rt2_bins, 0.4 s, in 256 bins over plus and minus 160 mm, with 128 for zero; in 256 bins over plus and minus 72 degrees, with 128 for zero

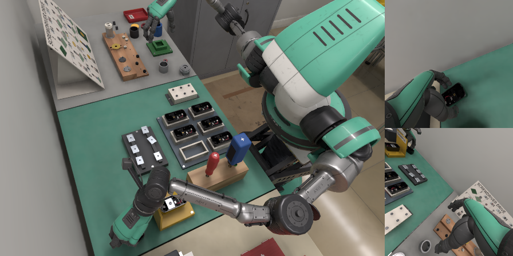R 435 -454 1001, 1 0 -100, 97 25 1, 93, tips 16 -7 124, 24 101 125, 6 101 125, -10 40 66, -21 39 59. L 761 120 822, -10 -3 -99, -95 -31 10, 54, tips 15 -13 124, 24 -81 125, 6 -81 125, -10 -40 66, -21 -39 60. Base. Camera 775 337 1584, -35 -49 -80, -89 45 11

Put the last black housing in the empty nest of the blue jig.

0 128 128 128 128 128 128 7 128 128 128 128 128 128 128 128 128 128 128 128 128 128 128 128 129 125 128 128 128 128 128 123 128 128 132 128 128 132 128 128 128 128 128 128 128 128 128 128
